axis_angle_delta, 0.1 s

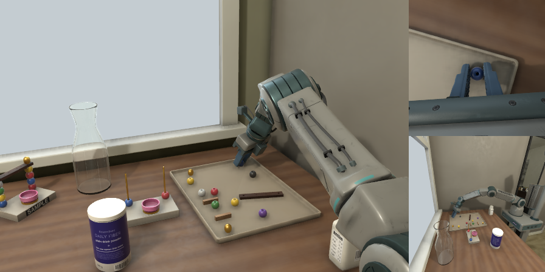R 831 -124 23, 47 19 -86, 39 -92 1, 20. Base. Camera -185 346 541, 88 -30 -36, -33 -94 -2

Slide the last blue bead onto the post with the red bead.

position: 0.0 0.0 1.4; gripper: 1.6
base: 0.0 0.0 0.0
